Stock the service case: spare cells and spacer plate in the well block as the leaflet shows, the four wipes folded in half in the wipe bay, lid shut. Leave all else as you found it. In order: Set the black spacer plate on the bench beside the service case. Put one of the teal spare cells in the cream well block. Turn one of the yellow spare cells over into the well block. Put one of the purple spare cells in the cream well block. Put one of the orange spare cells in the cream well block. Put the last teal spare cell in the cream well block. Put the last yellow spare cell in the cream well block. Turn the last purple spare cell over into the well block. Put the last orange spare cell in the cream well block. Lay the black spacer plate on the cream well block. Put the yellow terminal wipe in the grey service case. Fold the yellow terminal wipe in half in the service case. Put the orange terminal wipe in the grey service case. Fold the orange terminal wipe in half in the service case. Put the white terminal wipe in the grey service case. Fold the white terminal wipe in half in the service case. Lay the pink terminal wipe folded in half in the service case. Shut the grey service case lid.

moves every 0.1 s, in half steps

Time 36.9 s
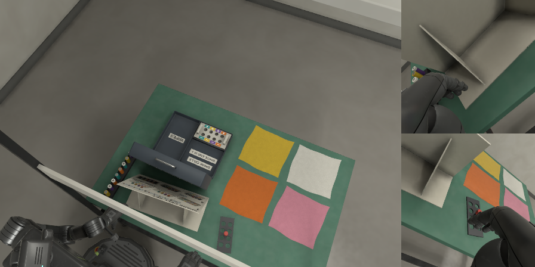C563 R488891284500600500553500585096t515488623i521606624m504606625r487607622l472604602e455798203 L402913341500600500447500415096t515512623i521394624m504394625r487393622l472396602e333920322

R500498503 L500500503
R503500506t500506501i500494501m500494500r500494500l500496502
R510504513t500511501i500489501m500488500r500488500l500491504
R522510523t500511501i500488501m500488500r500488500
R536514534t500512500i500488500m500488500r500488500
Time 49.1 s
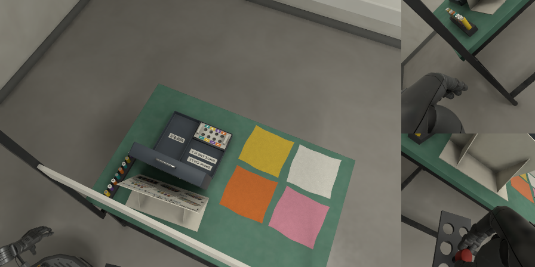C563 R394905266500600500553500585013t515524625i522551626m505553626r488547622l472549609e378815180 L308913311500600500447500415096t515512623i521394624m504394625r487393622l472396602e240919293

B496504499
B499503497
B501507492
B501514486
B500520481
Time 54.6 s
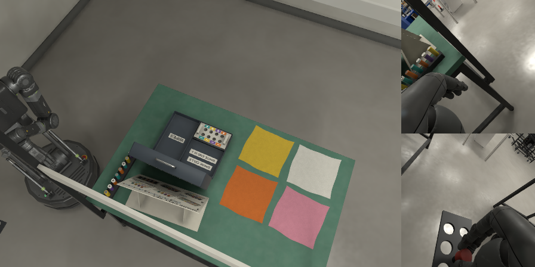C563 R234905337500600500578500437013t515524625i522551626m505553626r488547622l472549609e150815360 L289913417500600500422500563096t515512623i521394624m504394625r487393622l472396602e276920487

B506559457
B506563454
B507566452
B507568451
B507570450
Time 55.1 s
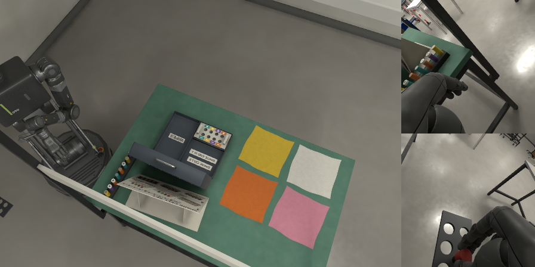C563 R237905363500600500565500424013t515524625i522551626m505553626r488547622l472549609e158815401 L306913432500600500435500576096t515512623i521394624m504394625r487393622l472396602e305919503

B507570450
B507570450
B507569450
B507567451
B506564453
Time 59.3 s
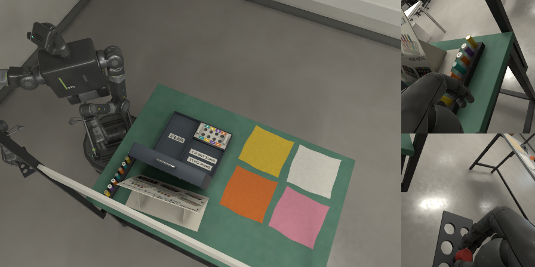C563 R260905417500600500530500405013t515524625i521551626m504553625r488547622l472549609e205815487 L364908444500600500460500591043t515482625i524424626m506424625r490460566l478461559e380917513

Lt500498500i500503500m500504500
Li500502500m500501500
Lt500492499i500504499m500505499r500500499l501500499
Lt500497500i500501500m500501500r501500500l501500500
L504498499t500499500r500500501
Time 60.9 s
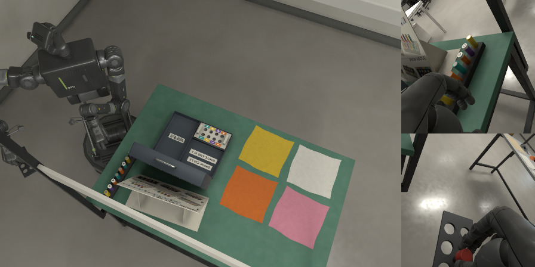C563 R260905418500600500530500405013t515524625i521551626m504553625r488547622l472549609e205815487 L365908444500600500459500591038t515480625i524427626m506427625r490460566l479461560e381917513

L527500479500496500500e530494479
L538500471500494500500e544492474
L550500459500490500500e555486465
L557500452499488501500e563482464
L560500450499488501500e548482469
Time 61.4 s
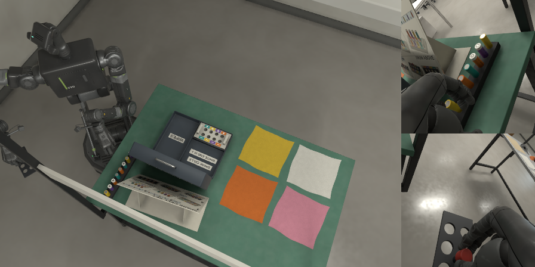C563 R260905418500600500530500405013t515524625i521551626m504553625r488547622l472549609e205815487 L376908435500600500452500588038t515480625i524427626m506427625r490460566l479461560e394914505

L561500451500488500500
L560500452500488500500
L560502452500488500500
L551502458500490500500
L543500466499492499500
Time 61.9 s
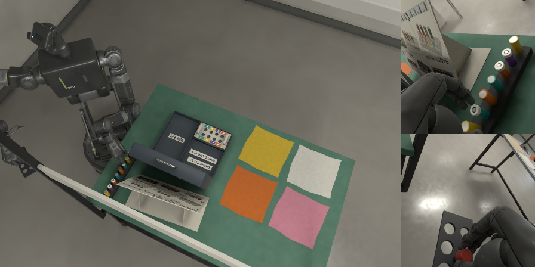C563 R260905417500600500530500405013t515524625i521551626m504553625r488547622l472549609e205815487 L391909422499600501443499582038t515480625i524427626m506427625r490460566l479461560e399910499

L531498478497494500500
L519500487
L509500494
hold
hold
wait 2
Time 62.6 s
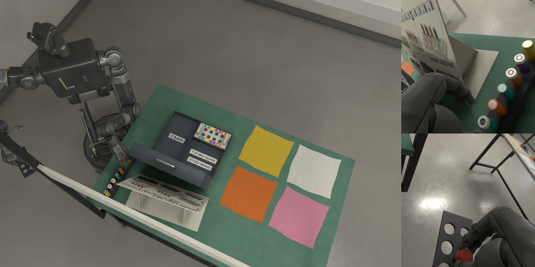C563 R260905417500600500530500405013t515524625i521551626m504553625r488547622l472549609e205815487 L396909418500600500441500581038t515480625i524427626m506427625r490460566l479461560e401909497

hold
L501498501
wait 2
L501510501
L501524501
L501538501
L501544501e515508519
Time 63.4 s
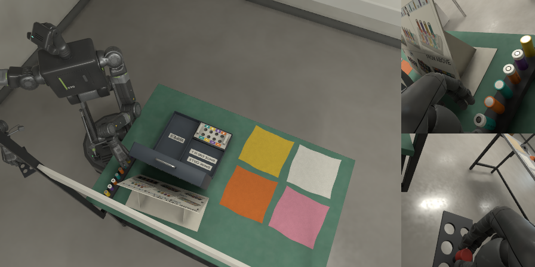C563 R260905417500600500530500405013t515524625i521551626m504553625r488547622l472549609e205815487 L396914418500600500441500581038t515480625i524427626m506427625r490460566l479461560e401911500

L501538501501500499500e524504516
L501530501e520502512
L500516500e510500507
hold
hold
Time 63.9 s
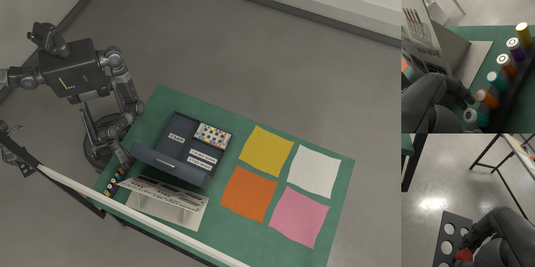C563 R260905417500600500530500405013t515524625i521551626m504553625r488547622l472549609e205815487 L395921419500600501441500581038t515480625i524427626m506427625r490460566l479461560e405911503

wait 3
L501498499
hold
Rm501491496 L503498500
hold
hold
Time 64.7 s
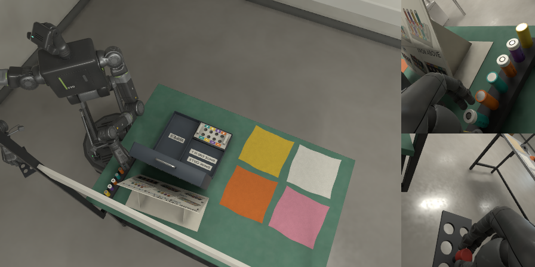C563 R260905417500600500530500405013t515524625i521552626m504553626r488547622l472549609e205815487 L395920418500600501441500581038t515480625i524427626m506427625r490460566l479461560e405911503

Lt500496500i500504500m500503500
Lt500494500i500506500m500505500
Li500506500m500505500
Lt500495500i500506500m500505500
Lt500495500i500506500m500505500
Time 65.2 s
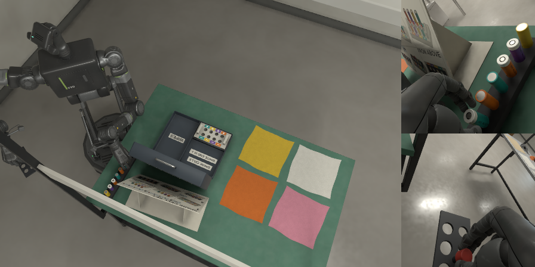C563 R260905417500600500530500405013t514525625i521552626m505554626r488547622l472549609e205815487 L396920418500600501441500581026t515474625i524434626m506432625r490460566l479461560e405911503

Lt500495500i500506500m500505500
Lt500495500i500506500m500505500
Lt500495500i500506500m500505500
Rt501519495m500489494 Lt500500499i500502500m500505500
Lt500498499i499503499m500501499
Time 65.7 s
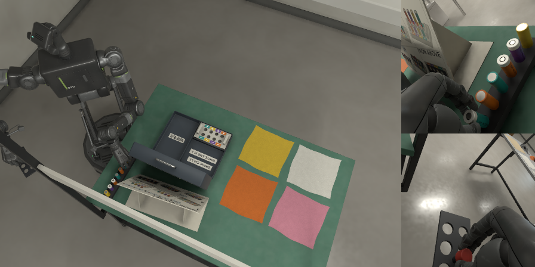C563 R260905417500600500530500405013t514525625i521552626m505554626r488547622l472549609e205815487 L396920418500600501441500581015t515470625i524440626m506439626r490460566l479461560e405911503

Lt501492498i499505498m500502499r500500499l500500499
Lt501485497i499507498m500503498r500500497l501500497
Lt502485496i499507498m500505498
Lt502486496i498508498m500506498r500500497
Li498509497r500500497l501500497
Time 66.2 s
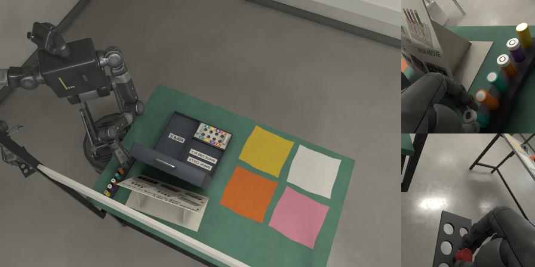C563 R260905417500600500530500405013t514525625i521551626m504553626r488547622l472549609e205815487 L396920418500600501441500581013t515468624i524440626m507439625r490460563l479461557e405911503

Lr500500497
Lm499506497r500500497
Lt502486496r500500497l500500498
R504498501 L503496500
R508498500 L503492500e513494493
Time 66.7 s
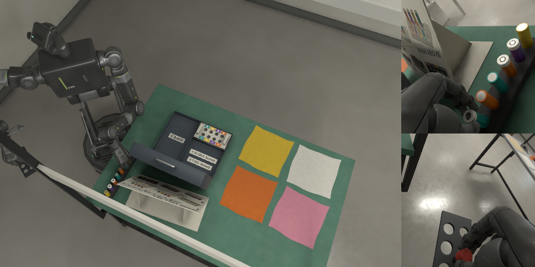C563 R261905418500600500530500405013t514525625i521551626m504553626r488547622l472549609e205815487 L396920418500600501441500581013t515468625i524441626m506440625r490460559l479461554e405911503

R516496502 L500484500r500499498l500499498e520490489
R520496503 L501478501t502485495e520486486
R524498502 L503468500i498509497e524482482
R527498502 L503458500r499499499l500499499e530474473
R528498503 L503448500e537466469
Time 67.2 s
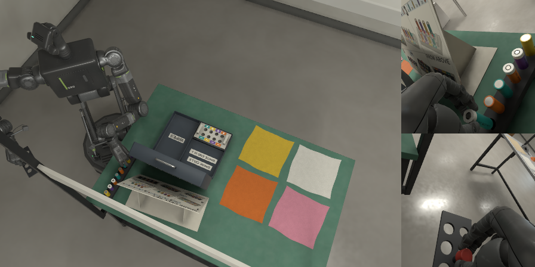C563 R266905418500600500530500405013t514525625i521551626m504553626r488547622l472549609e204820485 L396912418500600500441500581013t515468624i524441626m506440625r490459557l479459551e412906498

R530498505 L503444503e538460468
R532498505 L508446509r500498499l500499500e530468476
R537498506500498500500 L514450517e520480486
R549496510 L524460527499502501500e528488500
R561496513500496500500 L531472537499504501500e564474513
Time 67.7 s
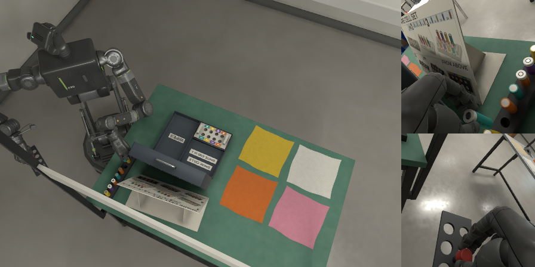C563 R277905420500600501531501405013t514525625i521551626m504553626r488547622l472549609e204831481 L399899423500600500442500581013t515468624i524441626m506440625r490457556l478458551e420899493

R573496518500494500500 L541486547501506501500e580472530
R585496521499492501500t502519495 L546494553501506501500e565486546
R587498523500492500500 L546500556500506500500
R586496522500492500500 L545498557500506500500
R586498522500492500500 L546498558
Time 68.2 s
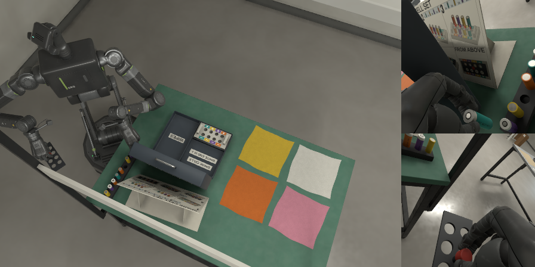C563 R300904425500600500538500408013t515525625i521552626m504553626r488547622l472549609e212864469 L411898438500600500446500584013t515468624i524441626m506440625r490457556l478458551e437896506

R589498522500492500500 L548498557503504500500
R590496523500492500500e590576440 L549500556501506499500
R587496523500492500500 L548500554500506500500e550478577
R587498523500492500500 L546498556500506500500e559462585
R587498523500492500500 L548498557500504500500e550462588
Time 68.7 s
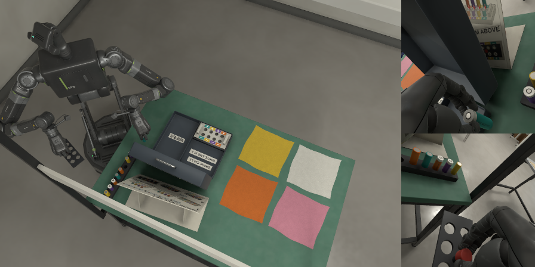C563 R324904431500600500545500411013t515525625i521552626m504553626r488547622l472549609e237885454 L424898453501600500451500587013t515468624i524441626m506440625r490457556l478458551e449892527

R585496523500492500500 L548500554501504501500
R583496525500492500500 L550500551501504501500
R583498528500492500500 L552498550500504500500
R582498532500492500500 L552498547
R576498537499492499500 L553496546500502500500
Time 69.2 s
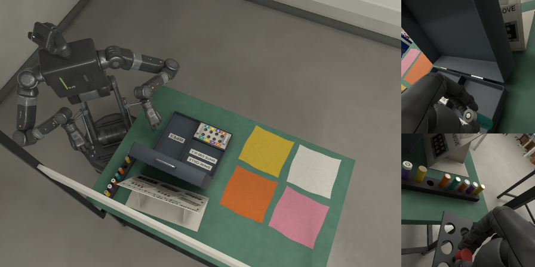C563 R345904438499600500551501414013t515525625i521552626m504553626r488547622l472549609e264893446 L437899465500600500453500588013t515468624i524441626m506440625r490457556l478458551e457881552

R573500543499492499500 L555496544e492478581
R572502547500492500500 L555498542501502499500e475510563
R572500547500490500500 L558498539501502499500e467528552
R572500547501490499500t500519495e579488492 L560498536500502500500i498510496m500505498
R570500549501492499500e572464477 L561498530
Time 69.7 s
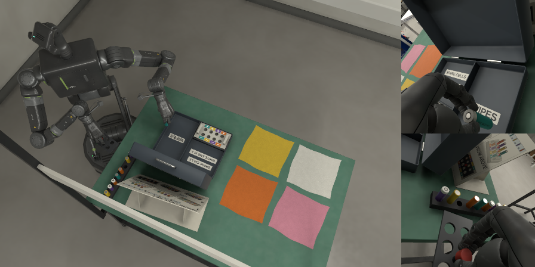C563 R368904452500600500559500419013t515525625i521552626m504553626r488547622l472549609e287894445 L454898478499600500455500589012t515468624i524441626m506440625r490457556l478458551e451883569

R570500549500492500500e572446471 L563498525
R572500547501490499500e575438474 L565498518
R572500547501490499500e577434478 L568498512
R570500546501492499500e578444491 L568498509
R569502539501492499500e572452502 L569498508
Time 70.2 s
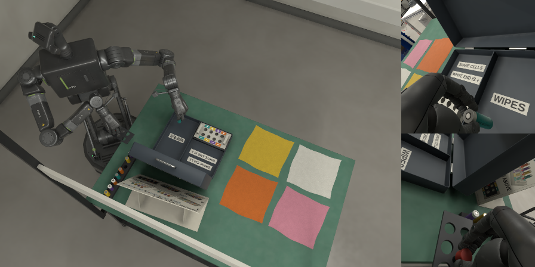C563 R388905466500600500565500424013t515525625i521552626m504553626r488547622l472549609e308878439 L473899482499600500455499589012t515468624i524441626m506440625r490457556l478458551e449883573

R566508533500492500500e564452505 L569498505
R562514520499494499500e555456508 L568498501
R559520509500496497500e545480515 L568500495
R558526502501496499500e538500522 L567502491
R557526498501496499500e535516530 L567502488500500497500
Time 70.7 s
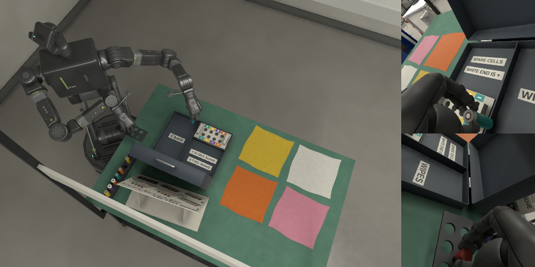C563 R405911470500600500569500427013t515525625i521552626m504553626r488547622l472549609e322871442 L493899481499600500455499590012t515468624i524441626m506440625r490457556l478458551e453879570

R558526496501496499500e535518533 L567504485
R557528498 L562504486
R550524499499498499500 L552502488
R541520499499496499500 L541502490
R528512497t499519495 L527500493
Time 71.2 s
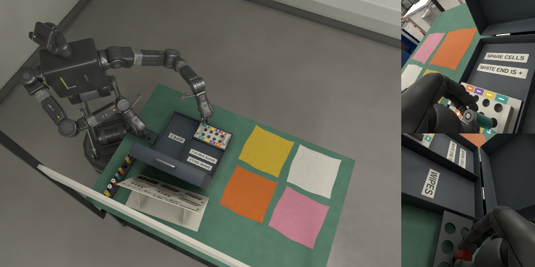C563 R420918469500600500571500430013t515525625i521552626m504553626r488547622l472549609e330873449 L508901478500600501455499589012t515468624i524441626m506440625r490457556l478458551e459873564

R516506499 L516498496
R506502500 L506496497
hold
hold
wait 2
R496496499 L494498500
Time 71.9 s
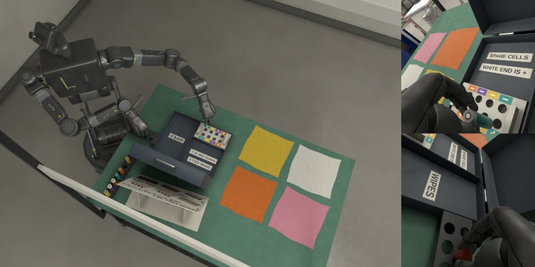C563 R421919469500600500571500430013t515525625i521552626m504553626r488547622l472549609e331874451 L510901478500600500455500589012t515468624i524441626m506440625r490457556l478458551e460872563

R494496500 L493496499
L494496500
R496498501
hold
hold
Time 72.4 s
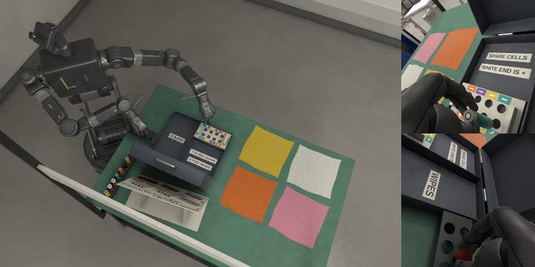C563 R421919469500600500571500430013t515525625i521552626m504553626r488547622l472549609e331874450 L509901478500600500455500589012t515468624i524441626m506440625r490457556l478458551e459872563

R494502503 L499504499
R490508504 L497512497
R487514507501500501500 L499520496
R487520507e496520510 L501526496500502500500
R490524504e493532515 L501528496
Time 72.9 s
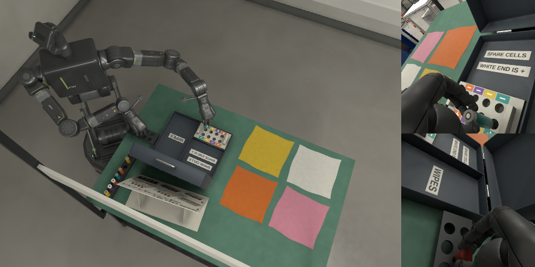C563 R418922471500600500571501430013t515525625i521552626m504553626r488547622l472549609e329877451 L509906477500600500456500590012t515468624i524441626m506440625r490457556l478458551e459873563

R494526503e496528516 L500528497
R496522501 L497522497
R497514500 L500514497
hold
L497500500499500501500
